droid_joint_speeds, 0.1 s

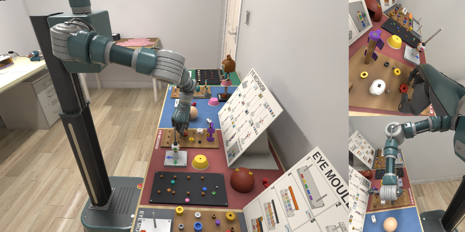R joints 78 8 -121 84 -95 94 6, 435 -37 14, 0 0 -100, -26 -96 0, 20, tips 17 22 106, 17 72 108, 6 43 74, -10 41 65, -21 39 60. Torso joints 754. Base. Camera 473 -872 615, -8 85 -52, 100 8 -4

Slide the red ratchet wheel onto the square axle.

[-0.07, -0.02, -0.03, -0.08, -0.04, -0.05, -0.02, 0.79, 0.000, 0.000, 0.000, 0.000, 0.000, 0.000, 0.000, 0.000, 0.000, 0.000, 0.000, 0.000, 0.000, 0.000, 0.000, 0.000, 0.000, 0.000, 0.00]
